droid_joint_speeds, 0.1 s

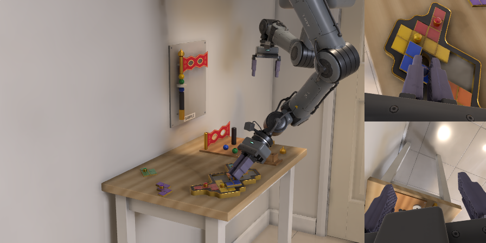R joints 8 -3 46 105 -12 -112 24, 364 -478 1007, 2 8 -100, -85 -53 -6, 94. L joints -34 0 -32 83 73 -19 -142, 154 264 803, 37 63 -68, 86 -50 0, 13. Torso joints 698. Base. Camera -472 1593 1333, 51 -83 -24, -85 -52 -1

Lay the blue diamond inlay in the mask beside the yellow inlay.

[0.00, 0.00, 0.00, 0.00, 0.00, 0.00, 0.00, 0.00, 0.00, 0.01, 0.01, -0.02, -0.02, 0.00, 0.03, 1.00, 0.000, 0.000, 0.000, 0.00]
